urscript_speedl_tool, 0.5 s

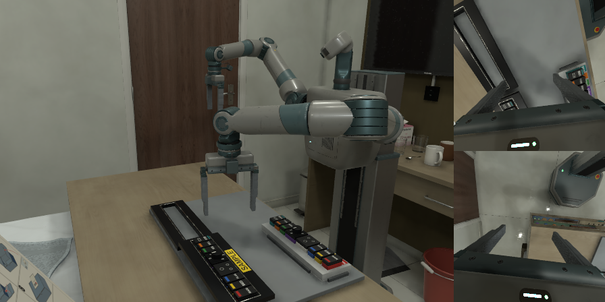R -57 290 1709, 0 100 0, 40 0 -92, 128. L 10 449 936, 1 100 1, 98 -1 19, 128. Base. Camera 545, 0 28 96, 100 -1 0

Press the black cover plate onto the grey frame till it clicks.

speedl(in_tool([0.000, -0.001, 0.001, 0.00, 0.00, 0.00]), a=5) # right
rq_move(0) # right
speedl(in_tool([0.135, -0.209, 0.047, 0.01, 0.00, -0.40]), a=5) # left
rq_move(0) # left
set_base([0.000, 0.000, 0.000])
